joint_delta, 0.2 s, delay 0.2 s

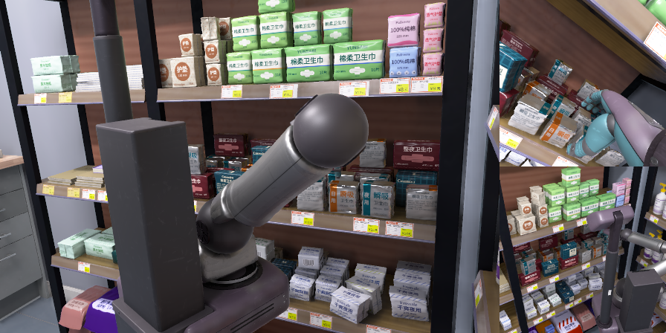R joints 94 52 111 124 -68 24 29, 489 22 1055, 34 23 -91, 86 32 40, 79, tips 15 0 125, 21 94 126, 4 94 125, -12 95 122, -28 95 107. Torso joints 607. Base. Camera -391 -607 1330, 64 73 -25, 74 -67 -7

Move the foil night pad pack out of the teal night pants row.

R475498365453410391477499t500501500i500500500m500500500r500500500l500500500 B500500500
